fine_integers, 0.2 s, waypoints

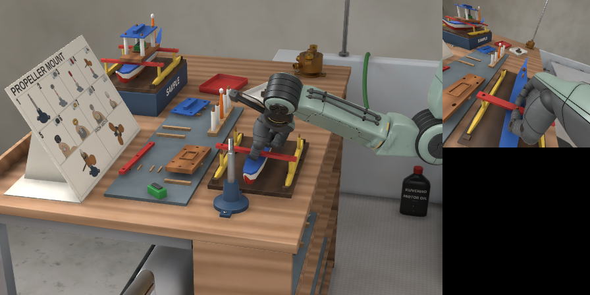R 553 70 62, 33 4 -94, 8 -100 -1, 1, tips 22 40 128, 25 67 130, 8 54 76, -13 52 68. Base. Camera -32 1499 804, 39 -82 -42, -91 -42 -1
55314,6999,6178,-30715,-1193,-5208,149,2186,4002,12823,2470,6699,12955,813,5423,7615,-1338,5182,6773,0,0,0

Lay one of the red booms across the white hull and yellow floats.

55318,6987,5326,-30757,-1191,-5112,0,2327,5037,12461,2643,5606,12376,814,5433,7618,-1337,5191,6775,16,0,1
